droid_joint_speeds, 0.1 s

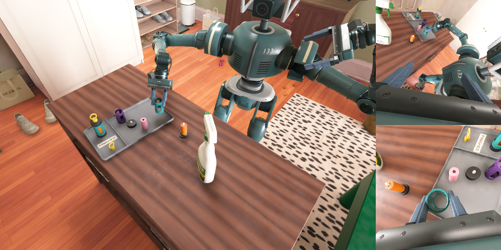R joints 31 79 -25 124 -109 68 26, 460 -330 111, 57 15 -81, 26 -97 0, 43. L joints 80 61 -13 113 -39 96 19, 266 206 424, 3 -84 -54, -89 -28 37, 110. Torso joints 428. Base. Camera 1061 152 800, -59 -31 -75, -47 88 0

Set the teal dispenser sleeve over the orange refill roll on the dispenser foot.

[0.36, -0.48, -0.11, -0.14, 0.18, 0.31, -0.63, 0.67, 0.00, 0.00, 0.00, 0.00, 0.00, 0.00, 0.00, 0.00, 0.000, 0.000, 0.000, 0.00]
